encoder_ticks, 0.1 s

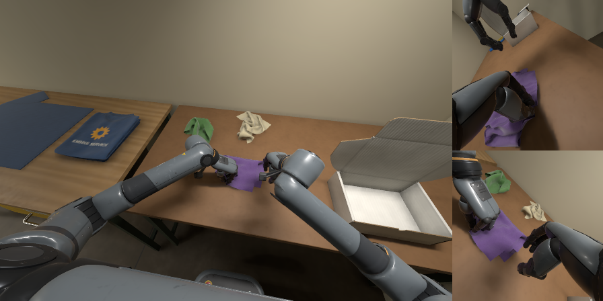R joints 14 38 -41 132 11 -84 48, 476 -97 116, 1 1 -100, 98 19 1, 34, tips 17 21 124, 26 72 125, 6 72 125, -15 73 121. L joints 24 40 -42 109 64 -64 -30, 488 60 18, 0 0 -100, -20 98 0, 0, tips 16 -35 124, 24 -50 125, 6 -51 124, -13 -48 121. Torso joints 712. Base. Head 9 49. Camera 126 12 624, 65 10 -75, 15 -99 0
2205,2483,1577,3547,2177,1087,2596,34,17,21,124,26,72,125,6,72,125,-15,73,121,2316,2505,1572,3291,2775,1325,1706,0,16,-35,124,24,-50,125,6,-51,124,-13,-48,121,712,0,0,2048,2146,2603

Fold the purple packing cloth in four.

2206,2483,1577,3546,2179,1087,2595,34,17,22,124,26,72,125,6,72,125,-15,72,121,2317,2505,1572,3287,2777,1325,1703,0,19,-57,116,23,-38,120,6,-47,123,-12,-48,121,712,0,0,2048,2147,2603
